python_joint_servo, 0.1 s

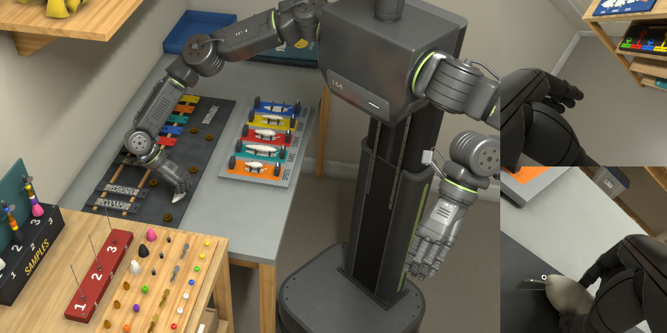R joints 63 45 -101 51 130 -77 -130, 454 -326 848, -3 2 -100, -52 85 3, 16, tips 13 18 104, 13 57 105, 5 36 59, -8 34 52, -18 33 47. L joints 118 104 -103 136 -109 77 -137, 381 390 1174, 0 0 -100, -99 -17 0, 81, tips 13 10 103, 18 -89 104, 3 -90 105, -11 -90 102, -24 -88 86. Torso joints 843. Base. Camera 1018 686 1963, -47 -58 -67, -76 65 -2
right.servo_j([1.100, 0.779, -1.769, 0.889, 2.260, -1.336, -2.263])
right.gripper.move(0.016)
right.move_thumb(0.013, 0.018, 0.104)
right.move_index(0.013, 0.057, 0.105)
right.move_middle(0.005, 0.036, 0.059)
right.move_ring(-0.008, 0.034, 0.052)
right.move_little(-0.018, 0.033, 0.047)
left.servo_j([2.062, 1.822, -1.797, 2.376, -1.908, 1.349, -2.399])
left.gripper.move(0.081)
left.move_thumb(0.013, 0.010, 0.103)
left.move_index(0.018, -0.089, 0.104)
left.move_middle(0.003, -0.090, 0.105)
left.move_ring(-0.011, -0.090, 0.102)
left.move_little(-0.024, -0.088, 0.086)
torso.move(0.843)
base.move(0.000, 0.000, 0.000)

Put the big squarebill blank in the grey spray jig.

right.servo_j([1.155, 0.842, -1.772, 1.005, 2.244, -1.342, -2.198])
right.gripper.move(0.001)
right.move_thumb(0.014, 0.031, 0.101)
right.move_index(0.014, 0.046, 0.102)
right.move_middle(0.005, 0.036, 0.056)
right.move_ring(-0.008, 0.034, 0.051)
right.move_little(-0.017, 0.033, 0.046)
left.servo_j([2.062, 1.823, -1.797, 2.377, -1.908, 1.350, -2.399])
